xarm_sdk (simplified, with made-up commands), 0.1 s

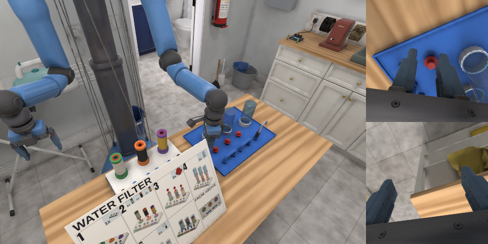R 351 -343 148, 0 0 -100, 0 100 0, 94. L 566 250 100, 0 -1 -100, -91 41 0, 30. Base. Camera 973 -104 727, -63 35 -70, 47 88 2
right.set_servo_cartesian([351.4, -343.4, 147.6, -179.9, 0.1, 179.9])
right.set_gripper_position(850)
left.set_servo_cartesian([566.4, 249.6, 99.5, -179.8, -0.5, -114.1])
left.set_gripper_position(273)
base.move(0.0, 0.0, 0.0)

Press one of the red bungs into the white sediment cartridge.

right.set_servo_cartesian([351.6, -343.3, 147.6, -179.9, 0.1, 179.9])
left.set_servo_cartesian([567.4, 279.7, 81.5, -180.0, 0.0, -105.6])
base.move(0.0, -0.1, 0.0)
